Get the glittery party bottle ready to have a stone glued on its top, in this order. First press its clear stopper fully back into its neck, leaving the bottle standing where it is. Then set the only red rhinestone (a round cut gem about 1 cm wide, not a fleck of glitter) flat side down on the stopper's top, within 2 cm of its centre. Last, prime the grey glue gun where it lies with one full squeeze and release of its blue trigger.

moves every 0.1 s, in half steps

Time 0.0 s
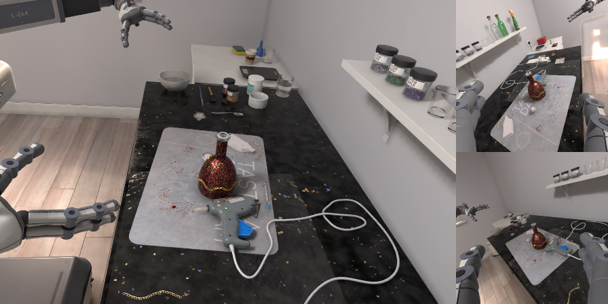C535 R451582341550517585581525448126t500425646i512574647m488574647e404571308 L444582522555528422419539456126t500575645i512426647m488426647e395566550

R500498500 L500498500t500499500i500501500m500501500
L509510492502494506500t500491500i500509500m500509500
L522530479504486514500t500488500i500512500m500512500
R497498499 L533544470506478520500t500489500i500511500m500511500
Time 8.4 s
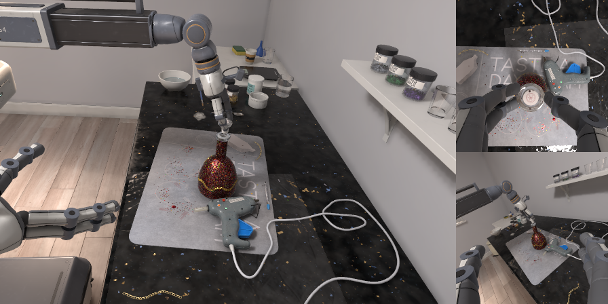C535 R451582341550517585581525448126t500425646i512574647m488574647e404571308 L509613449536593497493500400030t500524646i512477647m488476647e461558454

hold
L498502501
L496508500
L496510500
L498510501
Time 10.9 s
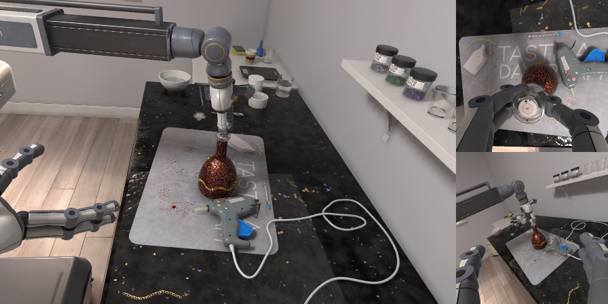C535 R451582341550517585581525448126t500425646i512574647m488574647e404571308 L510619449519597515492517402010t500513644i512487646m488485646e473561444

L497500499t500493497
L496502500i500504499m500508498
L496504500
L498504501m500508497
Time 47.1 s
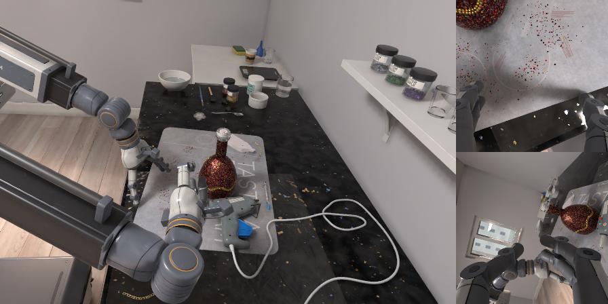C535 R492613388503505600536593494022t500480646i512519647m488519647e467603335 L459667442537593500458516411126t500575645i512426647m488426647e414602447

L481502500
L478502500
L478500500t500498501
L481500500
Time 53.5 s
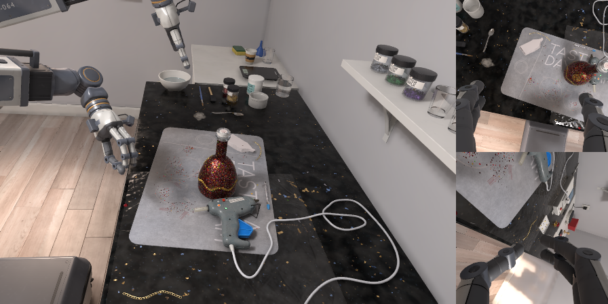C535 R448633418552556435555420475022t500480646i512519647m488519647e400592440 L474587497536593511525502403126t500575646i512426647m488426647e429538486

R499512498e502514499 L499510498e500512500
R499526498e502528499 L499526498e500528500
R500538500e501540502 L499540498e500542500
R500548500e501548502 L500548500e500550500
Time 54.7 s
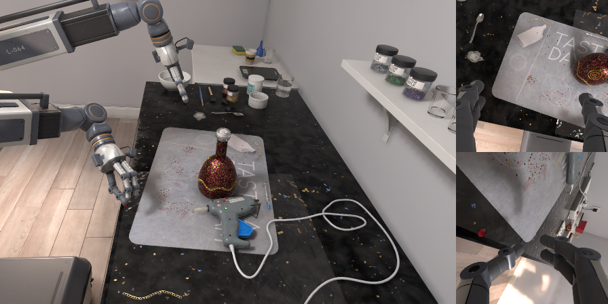C535 R448660418551556435555420475022t500480646i512519647m488519647e400618440 L474614497536593511525502403126t500575646i512426647m488426647e429563486

R497526499e500530500 L499526498e500530500
R499512498
hold
hold
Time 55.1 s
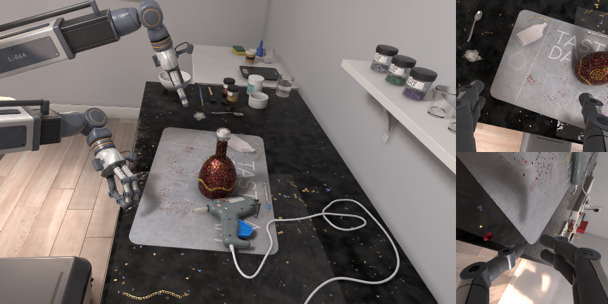C535 R448663418552556435555420475022t500480646i512519647m488519647e400622440 L474616497536593511525502403126t500575646i512426647m488426647e429567486

hold
hold
R480506517
R462516534
R457526537498502501500
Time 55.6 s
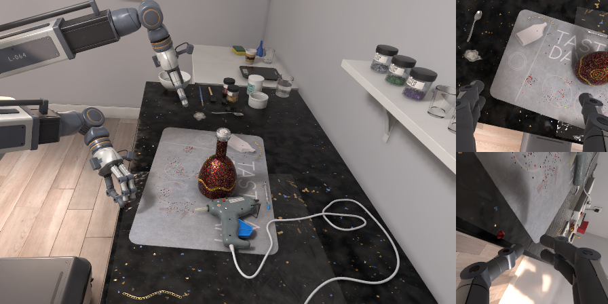C535 R445664421552556435555420475022t500480646i512519647m488519647e397623443 L474616497536593511525502403126t500575646i512426647m488426647e429567486

R464530530
R479530518501500502500
R492528505
R497522499
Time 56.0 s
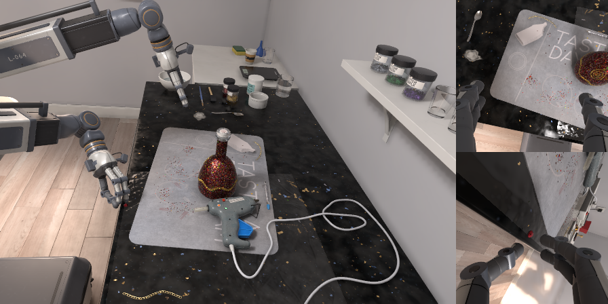C535 R440671426551556435555420475022t500480646i512519647m488519647e394629447 L474616497536593511525502403126t500575646i512426647m488426647e429567486

R499516498
R499512498
R499508498
R497504499
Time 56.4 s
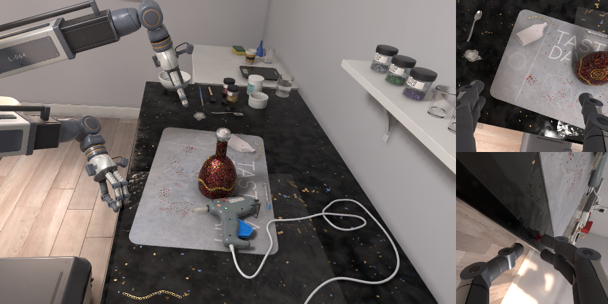C535 R440674425551556435555421475022t500480646i512520647m488519647e394631447 L474616497536593511525502403126t500575646i512426647m488426647e429567486

R493500500
R490500499
R489500498i500498499
R489498498i500497499
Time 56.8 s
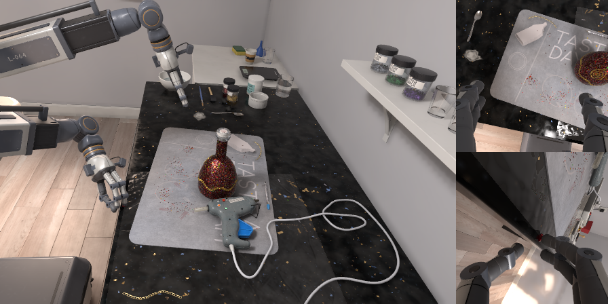C535 R438675425551556435555421475023t500480646i512521647m488519647e392631447 L474616497536593511525502403126t500575646i512426647m488426647e429567486

R492498498
hold
R499498498i500497499
R499492498i500496499
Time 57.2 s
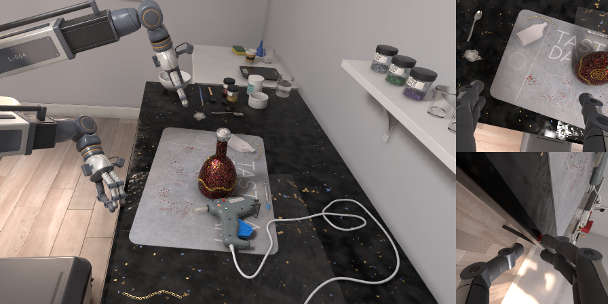C535 R437674425551556435555421475023t500480646i512520647m488519647e392631446 L474616497536593511525502403126t500575646i512426647m488426647e429567486

R499484498
R504484500i500498500
R512488500i500501501
R510494501
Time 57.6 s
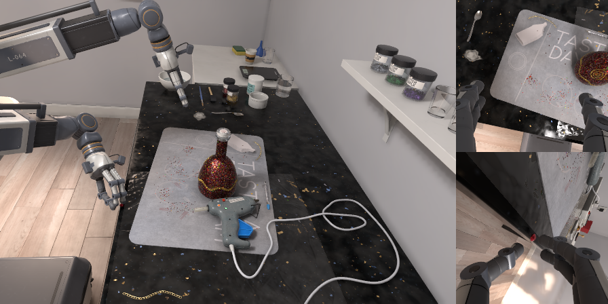C535 R438672425551556435555421475021t500480646i512518646m488519647e393629446 L474616497536593511525502403126t500575646i512426647m488426647e429567486

hold
Ri500501500
hold
Rt500504500i500496500m500496500
R502502499t500504499i500497499m500497499
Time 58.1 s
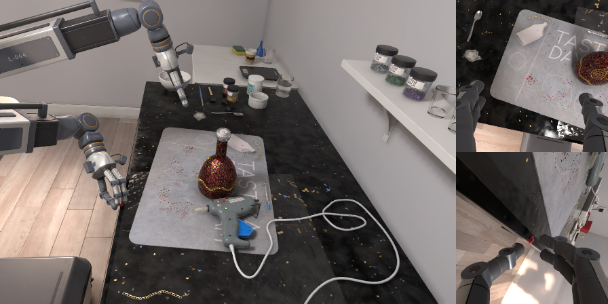C535 R439672425551556435555421475018t500482646i512517647m488518647e393629446 L474616497536593511525502403126t500575646i512426647m488426647e429567486

R503506498t500503500i500497500m500496500
R504506500t500504499i500496499m500496499
R506502501t500501500i500499500m500499500
R506500501
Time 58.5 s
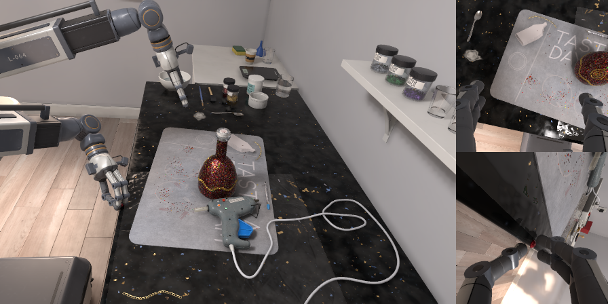C535 R440673426551556435555421475012t500485645i512514646m488514646e394630447 L474616497536593511525502403126t500575646i512426647m488426647e429567486

R504498500
hold
R502498499
R502498499
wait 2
R497500499
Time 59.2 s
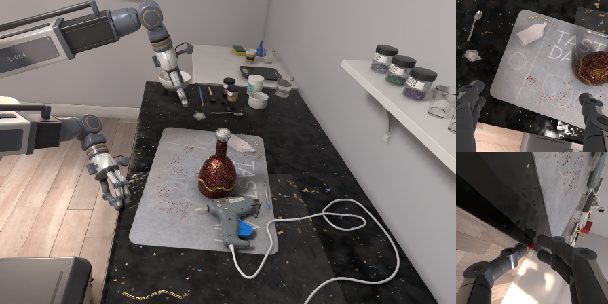C535 R441673426551556435555421475014t500484645i512515646m488515646e395630447 L474616497536593511525502403126t500575646i512426647m488426647e429567486

R494500499
R493500497t500500501
R494500499
R494498499
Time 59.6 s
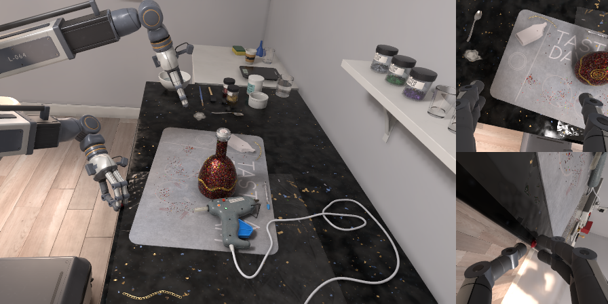C535 R440674425551556435555421475014t500484646i512515646m488515646e394631447 L474616497536593511525502403126t500575646i512426647m488426647e429567486

R494498499
Rt500500499
hold
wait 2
R500496500
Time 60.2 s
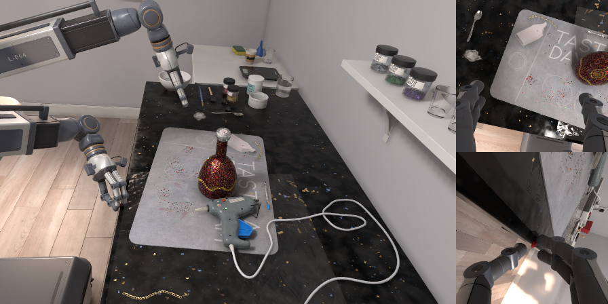C535 R439674425551556435555421475013t500484645i512515646m488515646e393631446 L474616497536593511525502403126t500575646i512426647m488426647e429567486

R502494499
R502494499
hold
hold
R499496498
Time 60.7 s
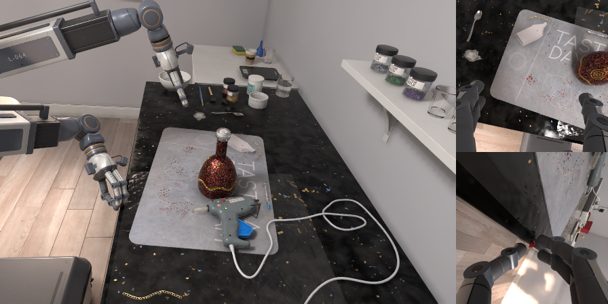C535 R440673425551556435555421475013t500484645i512515646m488515646e394630447 L474616497536593511525502403126t500575646i512426647m488426647e429567486

hold
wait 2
Rt500504500i500496500m500496500
hold
Rt500504500i500496500m500495500
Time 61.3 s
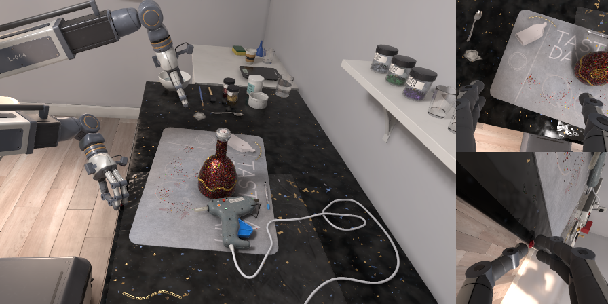C535 R440673425551556435555421475008t500487645i512512646m488512646e394630446 L474616497536593511525502403126t500575646i512426647m488426647e429567486

Rt500504500i500495500m500495500
Rt500504500m500495500
Rt500502500i500501500m500495500
Ri500498499m500499500
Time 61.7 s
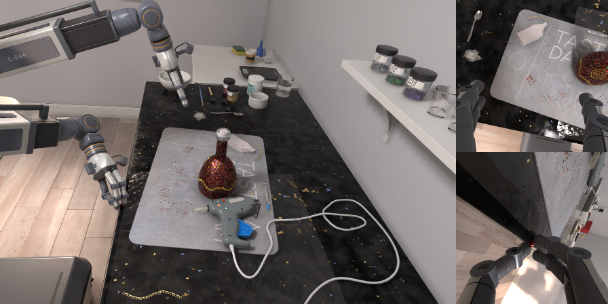C535 R440673425551556435555421475002t500490645i512511647m488507647e394630446 L474616497536593511525502403126t500575646i512426647m488426647e429567486

Rt500503499i500495498m500499499
Rt500505498i500495498m500498498
Rt500503499i500497499m500499499
hold
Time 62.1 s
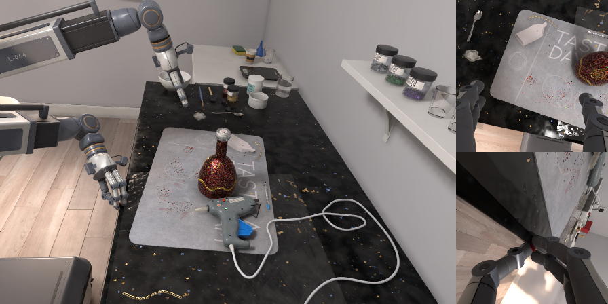C535 R439673425551556435555421475000t500492645i512508646m488505645e394630446 L474616497536593511525502403126t500575646i512426647m488426647e429567486

hold
R497496499
R497494499
R497492499
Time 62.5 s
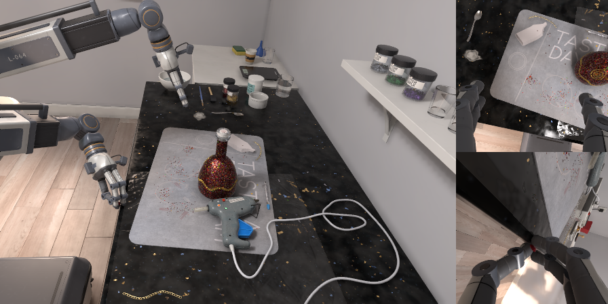C535 R439672425551556435555421475000t500493645i512508646m488505645e393630446 L474616497536593511525502403126t500575646i512426647m488426647e429567486

R497492499
R497492499
R499490498
R499486498
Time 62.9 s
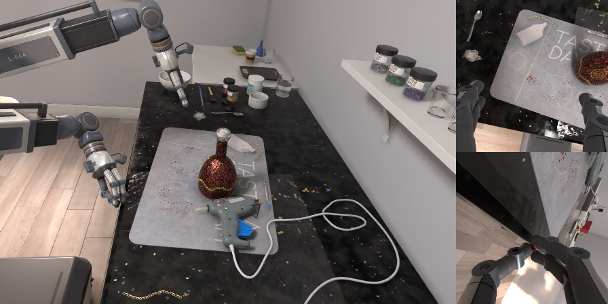C535 R439671425551556435555421475000t500493645i512508646m488505645e393628446 L474616497536593511525502403126t500575646i512426647m488426647e429567486

R502482499
R507480500
R513478501i500498500
R520478502
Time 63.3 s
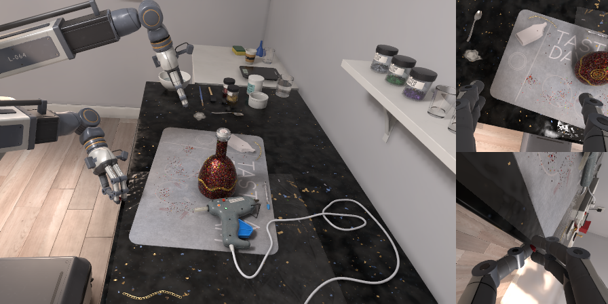C535 R441667425551556435555421475000t500493645i512507646m488505645e394626446 L474616497536593511525502403126t500575646i512426647m488426647e429567486

R523480502
R515488502i500497499m500499500
R504494500
hold
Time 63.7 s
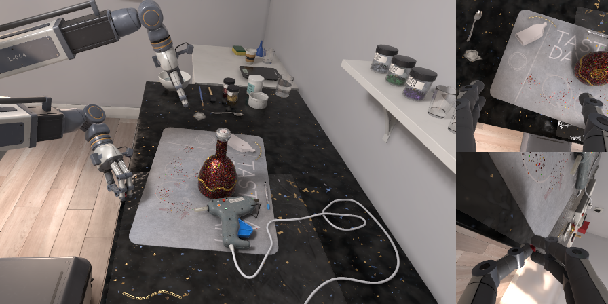C535 R444665426551556435555421475000t500492645i512507646m488505645e397624447 L474616497536593511525502403126t500575646i512426647m488426647e429567486

R499498498t500502499
R500494500
R507470500
R515446502
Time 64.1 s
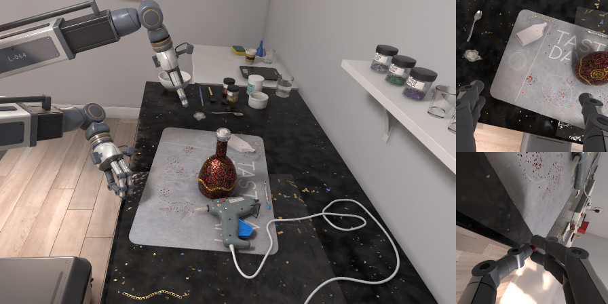C535 R445662426551556435555421475000t500493645i512507646m488505645e398622447 L474616497536593511525502403126t500575646i512426647m488426647e429567486

R526436507498494501500
R535440513495486503500t500501500
R537450514493476507500
R535458513492470510500
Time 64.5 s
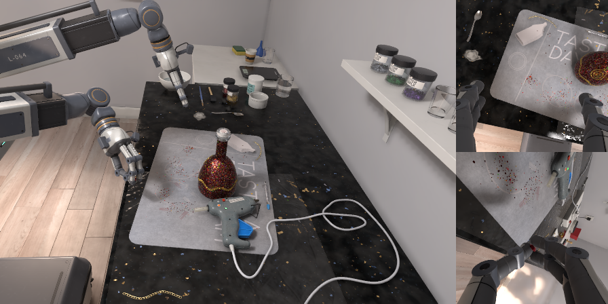C535 R452650428555556438560422483000t500492645i512507646m488504645e401612447 L474616497536593511525502403126t500575646i512426647m488426647e429567486

R537458514492466510500t500502499
R542456518492466510500
R545454519490466511500i500497499
R546454520490466511500
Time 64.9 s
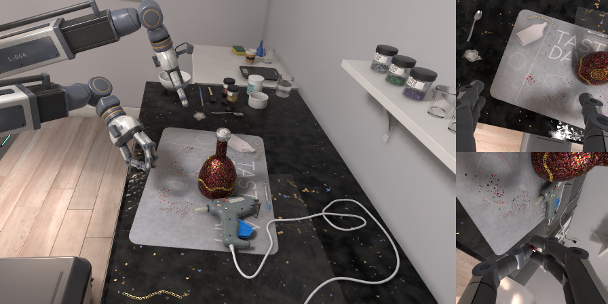C535 R461641432564558449568427503000t500493645i512507646m488504645e404605445 L474616497536593511525502403126t500575646i512426647m488426647e429567486

R545454519492466510500
R547454518492466510500
R547452518492466510500
R547452518492466510500
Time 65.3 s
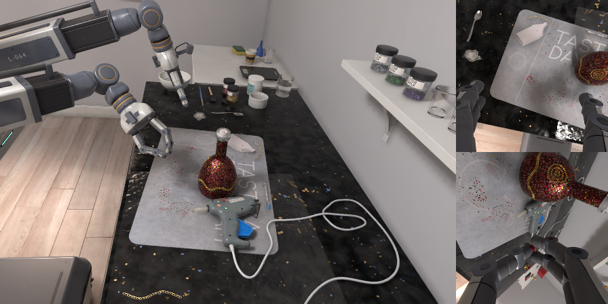C535 R472632437570561463571434525000t500493645i512506646m488504645e410596443 L474616497536593511525502403126t500575646i512426647m488426647e429567486

R545452519490466511500
R545454519490466511500
R546454520492466510500
R548452519492466510500
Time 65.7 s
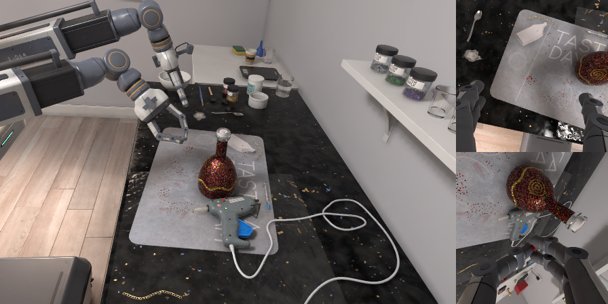C535 R482623442572565476567442547000t500493645i512506646m488504645e418586440 L474616497536593511525502403126t500575646i512426647m488426647e429567486

R547452518492466510500
R547452518492466510500t500501500
R547452518490466511500 L497498499
R545454519490466511500
